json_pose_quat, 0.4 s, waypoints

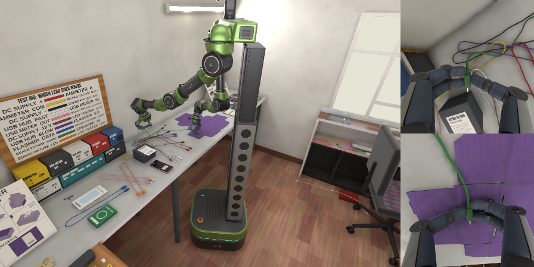R 238 -367 802, -4 -3 -100, -44 -90 4, 5, tips 0 -9 128, 12 12 131, -12 15 130. L 633 -121 943, 32 -15 -93, -87 -43 -23, 5, tips 0 12 128, 12 -10 130, -12 -10 131. Base. Camera 85 1298 1757, 6 -86 -50, -100 -8 2
{"right": {"position": [0.238, -0.367, 0.802], "rotation": [0.016, 0.974, -0.225, -0.015], "gripper": 0.005, "thumb": [0.000, -0.009, 0.128], "index": [0.012, 0.012, 0.131], "middle": [-0.012, 0.015, 0.130]}, "left": {"position": [0.633, -0.121, 0.943], "rotation": [0.027, -0.827, 0.532, -0.178], "gripper": 0.005, "thumb": [0.000, 0.012, 0.128], "index": [0.012, -0.010, 0.130], "middle": [-0.012, -0.010, 0.131]}, "base": [0.000, 0.000, 0.000]}

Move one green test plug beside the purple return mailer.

{"right": {"position": [0.236, -0.367, 0.801], "rotation": [0.015, 0.975, -0.222, -0.015], "thumb": [0.000, -0.013, 0.128], "index": [0.012, 0.013, 0.129], "middle": [-0.012, 0.015, 0.129]}, "left": {"position": [0.634, -0.121, 0.943], "rotation": [0.026, -0.828, 0.534, -0.171], "gripper": 0.000, "thumb": [0.000, 0.009, 0.126], "index": [0.012, -0.006, 0.127], "middle": [-0.012, -0.005, 0.128]}, "base": [0.000, 0.000, 0.001]}
